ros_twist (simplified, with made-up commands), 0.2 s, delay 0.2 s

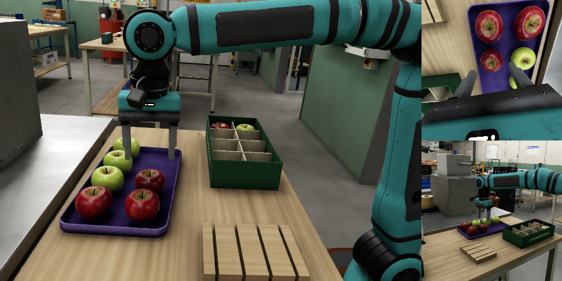R 697 111 966, 0 0 -100, 98 17 0, 73. Camera 591 675 1238, -2 -92 -39, -100 -1 8

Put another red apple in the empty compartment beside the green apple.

twist: {linear: {x: 0.000, y: 0.002, z: -0.089}, angular: {x: 0.00, y: 0.00, z: 0.07}}
gripper: {position: 0.073}
